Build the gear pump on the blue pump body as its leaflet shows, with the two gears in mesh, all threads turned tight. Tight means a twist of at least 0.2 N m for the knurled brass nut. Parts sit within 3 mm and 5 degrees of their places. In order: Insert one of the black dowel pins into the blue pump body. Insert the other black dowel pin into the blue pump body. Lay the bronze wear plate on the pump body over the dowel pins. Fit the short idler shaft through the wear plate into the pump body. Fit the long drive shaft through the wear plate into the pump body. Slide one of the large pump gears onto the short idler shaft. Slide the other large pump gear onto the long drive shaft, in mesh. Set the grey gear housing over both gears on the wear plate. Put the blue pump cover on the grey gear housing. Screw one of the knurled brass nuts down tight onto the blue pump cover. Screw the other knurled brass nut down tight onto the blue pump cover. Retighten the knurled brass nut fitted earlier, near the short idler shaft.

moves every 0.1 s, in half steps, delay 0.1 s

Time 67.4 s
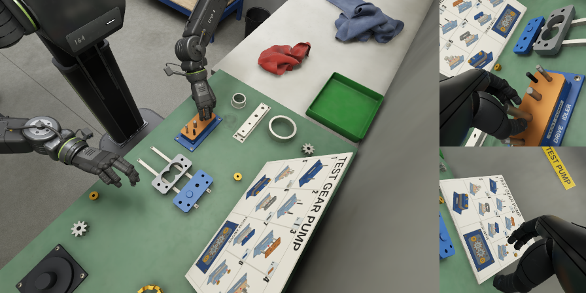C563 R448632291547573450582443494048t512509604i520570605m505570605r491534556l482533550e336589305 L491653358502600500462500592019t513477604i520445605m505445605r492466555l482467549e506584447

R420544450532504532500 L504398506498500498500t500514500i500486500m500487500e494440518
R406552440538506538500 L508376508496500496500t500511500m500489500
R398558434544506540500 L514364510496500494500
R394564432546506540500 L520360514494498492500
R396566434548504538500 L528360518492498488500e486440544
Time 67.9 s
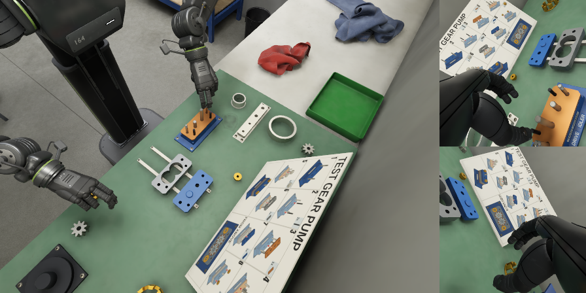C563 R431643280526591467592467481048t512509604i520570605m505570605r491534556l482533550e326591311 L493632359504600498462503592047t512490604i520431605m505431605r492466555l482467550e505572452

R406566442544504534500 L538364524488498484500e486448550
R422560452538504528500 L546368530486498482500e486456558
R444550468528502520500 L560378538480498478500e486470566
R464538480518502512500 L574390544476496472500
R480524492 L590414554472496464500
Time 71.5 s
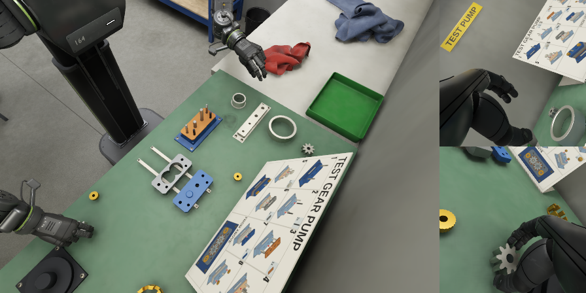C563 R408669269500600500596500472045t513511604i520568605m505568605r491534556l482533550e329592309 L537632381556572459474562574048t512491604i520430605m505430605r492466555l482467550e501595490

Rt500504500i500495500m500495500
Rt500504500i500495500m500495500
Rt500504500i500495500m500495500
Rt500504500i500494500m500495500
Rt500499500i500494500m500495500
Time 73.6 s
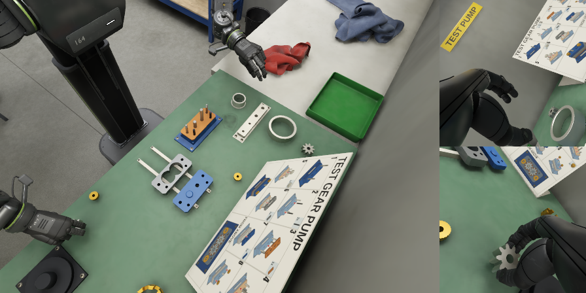C563 R408662269500600500596500472027t513518604i520557605m506558605r492534549l482534544e326592311 L537632381556572459474562574048t512491604i520430605m505430605r492466555l482467550e501595490

hold
R510492514
R522488526500498498500
R540480546500496498500t502515497r500501499l500500499
R556476562500494500500
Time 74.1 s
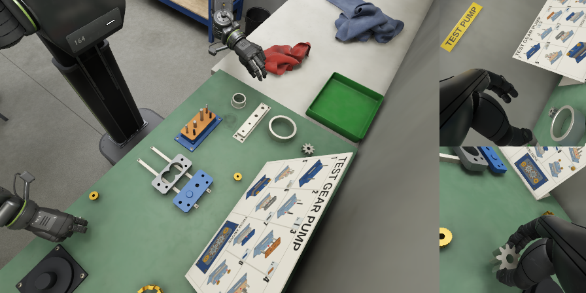C563 R411660272500600500596500472027t513518604i520557605m506558605r492535547l482535543e326592311 L537632381556572459474562574048t512491604i520430605m505430605r492466555l482467550e501595490

R572472578500494500500
R584468590500492500500
R590466596500492500500
R592466600500492500500
R592466600500492498500
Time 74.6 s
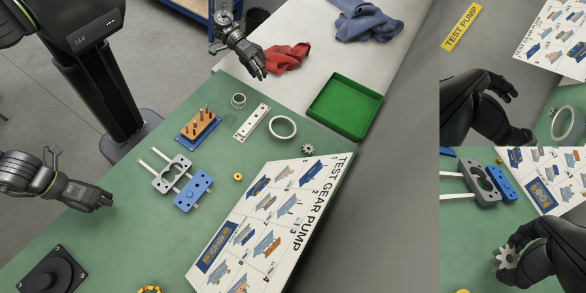C563 R427654288500600500597500477027t513518604i520557605m506557605r492536547l481535542e332590307 L537632381556572459474562574048t512491604i520430605m505430605r492466555l482467550e501595489

R592468600500492498500
R592468600500492498500
R594470600500492500500
R594472600502492500500e612476480
R594472600502492498500e616476486 Le502494496
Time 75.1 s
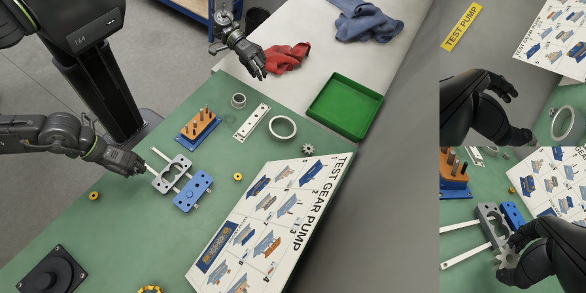C563 R447648309500600500598500482027t513518604i520557605m506557605r492536547l481535542e350587301 L537632381556572459474562574048t512491604i520430605m505430605r492466555l482467550e501595490

R592474600500490498500e620478494
R592476600500490498500e624480502
R592480602500492498500
R592482602500492498500
R592488602500492498500
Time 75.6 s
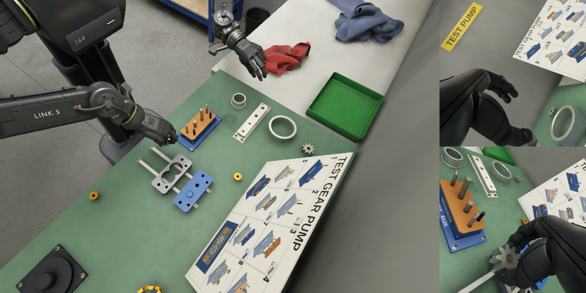C563 R467644330500600500599500489027t513518604i520557605m506557605r492536547l481535542e375582300 L537632381556572459474562574048t512491604i520430605m505430605r492466555l482467550e501594489

R592494598500492498500e624498536
R582506588500492498500e612504540
R566516572
R542524548500496498500
R524526526
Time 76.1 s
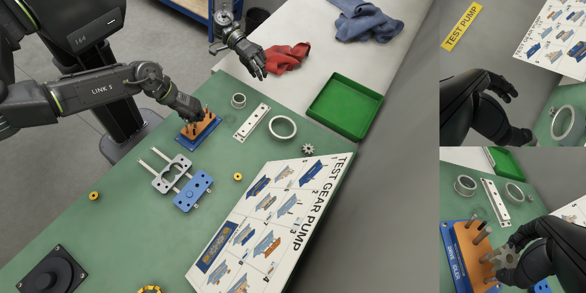C563 R485645349500600500600500494027t513518604i520557605m506557605r492536547l481535542e400582307 L537632381556572459474562574048t512491604i520430605m505430605r492466555l482467550e501594489

R508518510
R500508502
Rt500515496m499493498
hold
hold
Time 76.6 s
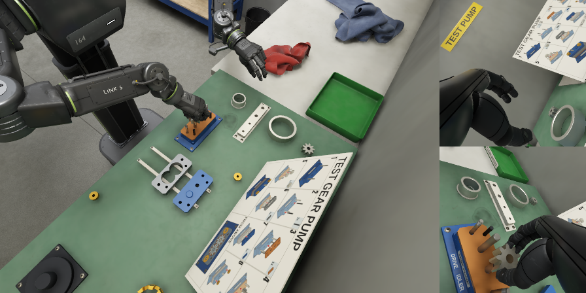C563 R487648351501600500600499494027t513518604i520557605m505558605r492536547l481535542e404584309 L537632381556572459474562574048t512491604i520430605m505430605r492466555l482467550e501594489

R498498500
hold
R496498498
hold
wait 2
R498498500
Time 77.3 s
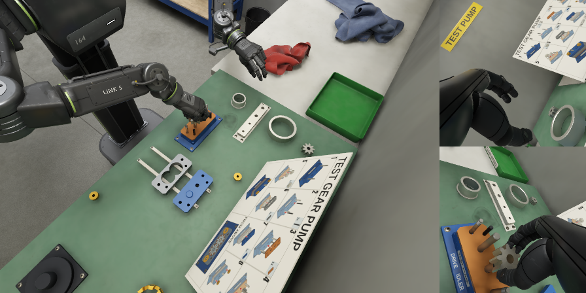C563 R487648351501600500600499494027t512518604i520557605m505558605r492536547l481535542e404585309 L537632381556572459474562574048t512491604i520430605m505430605r492466555l482467550e501594489

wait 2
R496506502500500502500
R494512502
R494514502
R496510502
R498508502
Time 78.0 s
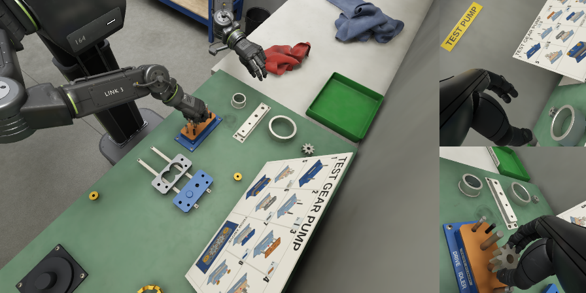C563 R486650351500600500600500494027t512518604i520557605m505558605r492536547l481535542e404585309 L537632381556572459474562574048t512491604i520430605m505430605r492466555l482467550e501594489

R498510500
R496514500502498500500
R496520500
R496522500
R498524500
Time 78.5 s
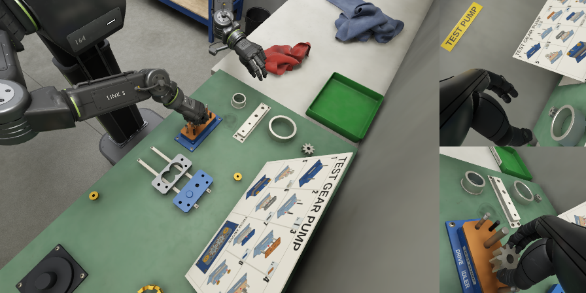C563 R486653351499600501600501495027t512518604i520557605m505558605r492536547l481535542e404587309 L537632381556572459474562574048t512491604i520430605m505430605r492466555l482467550e501594489

R498522500
R496522500
R496518500e504506502
R498512500
hold
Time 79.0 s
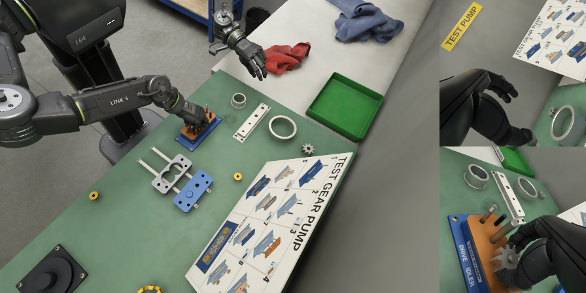C563 R486658351499600501600501495027t512518604i520557605m505558605r492536547l481535542e405591309 L537632381556572459474562574048t512491604i520430605m505430605r492466555l482467550e501594489

hold
L498498500
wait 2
R498502500t501508499i500497500m500496499
Rt500501500i500500501m500500501
Rt500499500i500501500m500501500
Rt500499500i500502500m500502500
Rt500498499i500502499m500502499
Rt500498500i500503500m500503500
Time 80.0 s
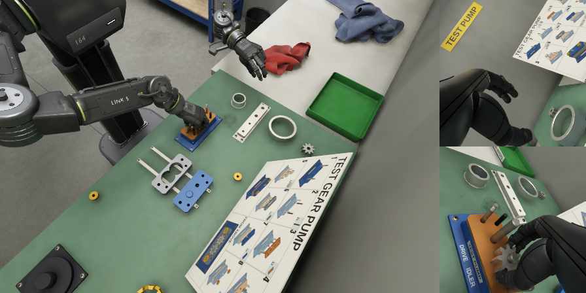C563 R487659351499600501600501495031t512516604i520559606m505559605r492536547l481535542e405590309 L537632381556572459474562574048t512491604i520430605m505430605r492466555l482467550e501594489

R496498500t500493500i500508500m500508500r500500501l501499502
Rr500499505l501499504
Rt500498500r500499504l500499503
Rr500499506l500499505
R496488498498502498500
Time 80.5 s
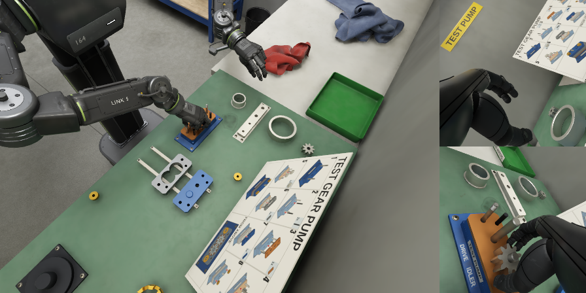C563 R486659351500600501600501495045t512510604i520567606m505567605r492535550l482534546e405591309 L537632381556572459474563574048t512491604i520430605m505430605r492466555l482467550e501594489

R494470494r500500504
R488448482494502492500l500500501
R480430464492504484500r500500501
R470422442486506474500t500495500i500506500m500506500
R460422424482508464500t500489500i500511500m500511500
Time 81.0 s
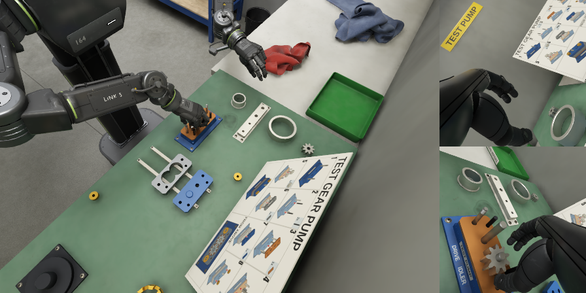C563 R485652348504600498600496494044t512511604i520567605m505567605r492534555l482533549e401587307 L537632381556572458474563574048t512491604i520430605m505430605r492466555l482467550e501594489

R452426410476510458500t500489500i500511500m500511500e392492464
R448434402474512454500
R446444396472512452500
R446452392472512452500
R446462394472512452500
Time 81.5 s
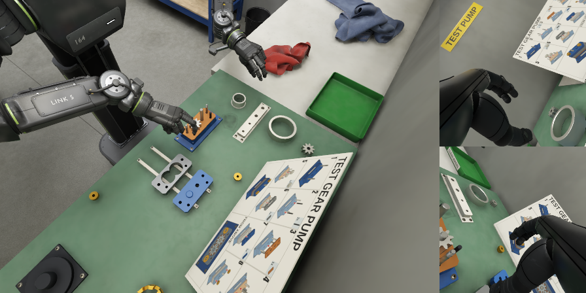C563 R477636329532593481593466490068t512499604i520579606m505580605r492534556l482533549e379587300 L537632381556572458474563574048t512491604i520430605m505430605r492466555l482467550e501594489

R450474404474510456500
R458490422478508464500
R470504442484506474500e448524506
R482510464490504484500
R492508482494502492500
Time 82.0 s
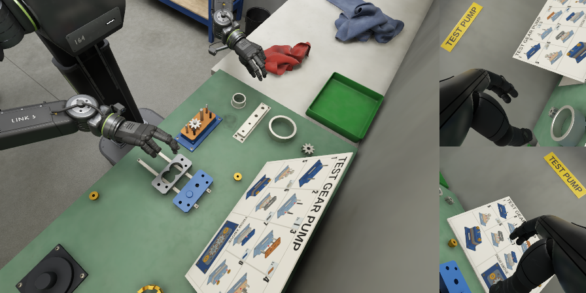C563 R469631310555575464579439492069t512499604i520580606m505580605r492534556l482533549e358595300 L537632381556572459474562574048t512491604i520430605m505430605r492466555l482467550e501594489

hold
hold
hold
hold
B506502500
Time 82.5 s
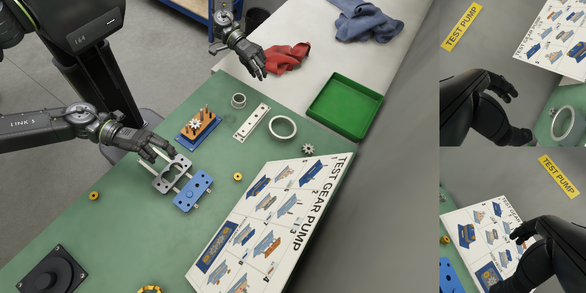C563 R468632307557572461576436493069t512499604i520580606m505580605r492534556l482533549e356595300 L537632381556572459474562574048t512491604i520430605m505430605r492466555l482467550e502594489

B517506500
B529511500
B539515500
B546517501
B550518501
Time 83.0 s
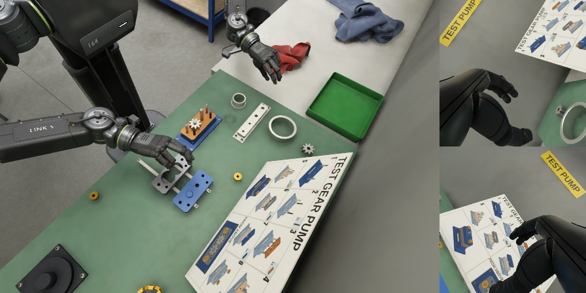C563 R482632303557572461576436493069t512499604i520580606m505580605r492534556l482533549e368596297 L551632377556572459474562574048t512491604i520430605m505430605r492466555l482467550e513594486

B551519500
B549518500
B544516500
B536513500
B525510500
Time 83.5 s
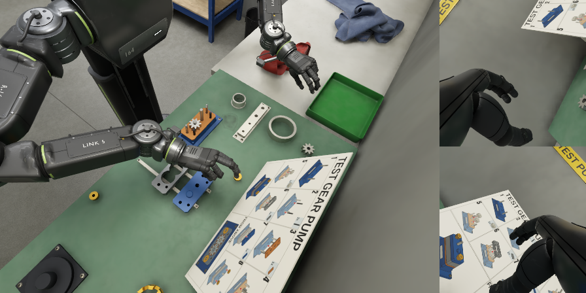C563 R509632295557572461577436493069t512499604i520580606m505580605r492534556l482533549e395595288 L578632369556572459474562574048t512491604i520430605m505430605r492466555l482467550e540594478

B514505501
R490496504
hold
hold
hold
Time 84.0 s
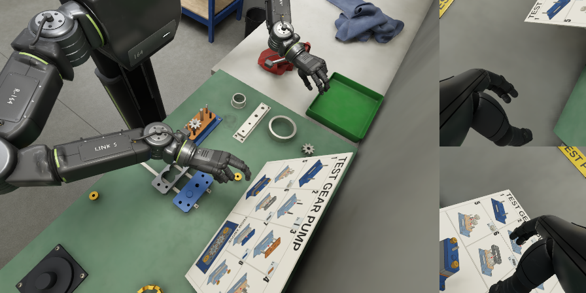C563 R513632294558572461576436493069t512499604i520580606m505580605r492534556l482533549e402595286 L582631368556572459474563574048t512491604i520430605m505430605r492466555l482467550e547594476

hold
hold
hold
hold
hold
